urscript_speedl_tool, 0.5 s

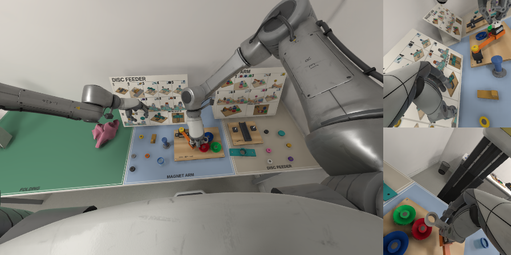R 37 579 295, 3 100 2, 10 2 -99, 9, tips 16 35 135, 25 60 136, 7 60 135, -11 47 60. L -281 561 427, 1 100 0, -81 1 -58, 41, tips 14 -22 134, 25 -79 136, 7 -80 135, -11 -43 71. Base. Head -5 57. Camera 694, 0 84 54, 100 0 0

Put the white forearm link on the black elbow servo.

speedl(in_tool([0.001, 0.000, 0.011, -0.01, 0.01, -0.04]), a=5) # right
rq_move(255) # right
set_thumb([0.000, 0.000, 0.000]) # right
set_index([0.000, 0.000, 0.000]) # right
set_middle([0.000, 0.000, 0.000]) # right
set_ring([0.000, 0.000, 0.000]) # right
speedl(in_tool([0.000, 0.000, 0.000, 0.00, 0.00, 0.00]), a=5) # left
rq_move(154) # left
set_thumb([0.000, 0.000, 0.000]) # left
set_index([0.000, 0.000, 0.000]) # left
set_middle([0.000, 0.000, 0.000]) # left
set_ring([0.000, 0.000, 0.000]) # left
set_base([0.000, 0.000, 0.000])
set_head([0.00, 0.00])
